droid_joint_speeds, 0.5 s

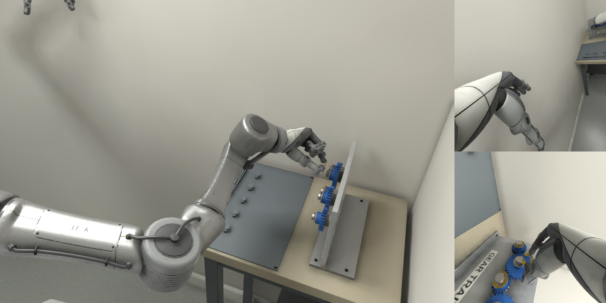R joints 60 45 -54 81 14 -58 0, 879 -312 162, 54 -66 -52, 78 63 0, 10, tips 17 32 123, 19 69 124, 7 48 68, -11 47 60. L joints 34 99 29 128 110 -106 52, 396 405 451, 0 0 -100, -100 0 0, 104, tips 9 10 133, 25 -112 135, 6 -113 135, -11 -113 131. Torso joints 680. Base. Camera 280 -862 758, 40 71 -58, 87 -49 0

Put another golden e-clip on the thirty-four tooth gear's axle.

[0.01, -0.01, -0.01, -0.09, -0.04, 0.04, -0.01, 1.00, 0.002, 0.002, -0.001, -0.002, 0.003, 0.002, 0.000, 0.000, 0.000, 0.000, 0.000, 0.000, 0.00, 0.00, 0.00, 0.00, 0.00, 0.00, 0.00, 0.00, 0.000, 0.000, 0.000, 0.000, 0.000, 0.000, 0.000, 0.000, 0.000, 0.000, 0.000, 0.000, 0.000, 0.000, 0.000, 0.000]
